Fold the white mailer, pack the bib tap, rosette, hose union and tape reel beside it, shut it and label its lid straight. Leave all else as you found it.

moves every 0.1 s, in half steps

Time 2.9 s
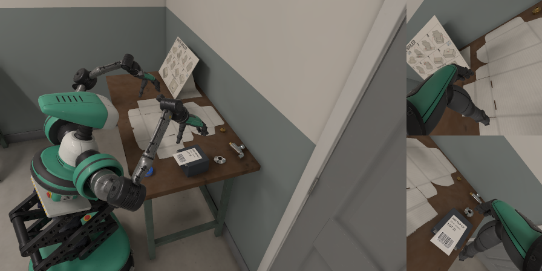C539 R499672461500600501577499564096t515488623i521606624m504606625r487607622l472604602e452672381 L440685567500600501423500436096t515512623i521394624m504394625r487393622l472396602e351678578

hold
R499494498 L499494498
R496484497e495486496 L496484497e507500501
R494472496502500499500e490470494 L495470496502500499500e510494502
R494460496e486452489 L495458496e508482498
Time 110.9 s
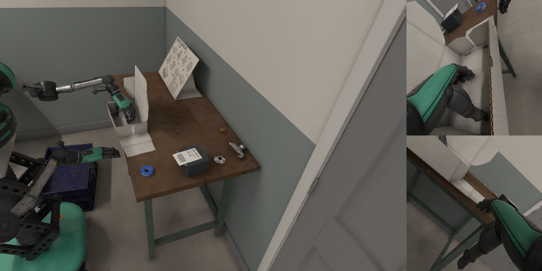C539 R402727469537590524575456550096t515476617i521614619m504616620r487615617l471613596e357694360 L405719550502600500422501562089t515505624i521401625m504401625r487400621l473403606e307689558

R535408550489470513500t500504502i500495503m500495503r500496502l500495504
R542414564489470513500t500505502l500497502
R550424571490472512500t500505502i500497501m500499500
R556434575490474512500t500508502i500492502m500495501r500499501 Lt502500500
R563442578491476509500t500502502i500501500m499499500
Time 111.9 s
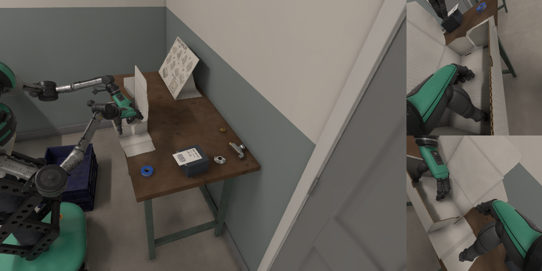C539 R428692503511598518550479584096t515487622i521608623m504608624r487609621l472604602e387676397 L405719550502600500422502562089t515505624i521401625m504401625r487400621l473403606e307689558

R564504550502502499500
R559510544504506498500l500502499
R549510533504510498500l500504498
R538506521500512500500r500502499l500502499 Lt503499501m500495501
R535506493495516503500r500503499 Lm500497501
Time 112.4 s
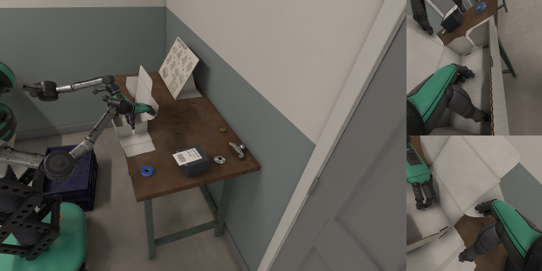C539 R440692512512597519554477581096t515486622i521608623m505607625r488607621l472606601e388672409 L405719550501600500422501562094t515506624i521401625m503394625r487400621l473403606e307689558

R539506462488522508500r500504499 Lm500499501
R539510444484526513500m499502499 Lt501496501i500501501m501499501
R532514448481528516500r500501500 Lt500491501i500504501m501503501
R520522465481526519500r500499500 Lt500485502i500507501m501505501
R512530480479526520500 Lt500480502i500509501m501506501
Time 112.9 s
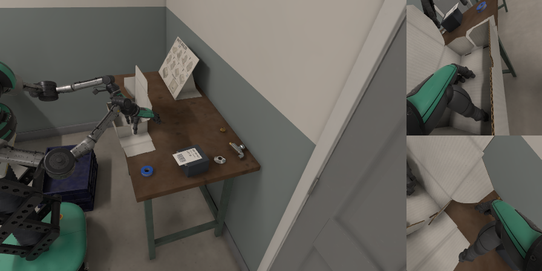C539 R446694500504600505571494570096t515486622i521608623m504609624r488610620l472606601e390669409 L405719550501600500421501562092t515506624i521403626m503394625r487400621l473403606e307689558

R506542490478524523500 Lt500481502i500507501
R501554497479524524500 L496534502t500483502i500506501m501505501
R500546500483520520500 Lt500485502
R502526504 Lt500487502i500505501
Lt500488502i500504501
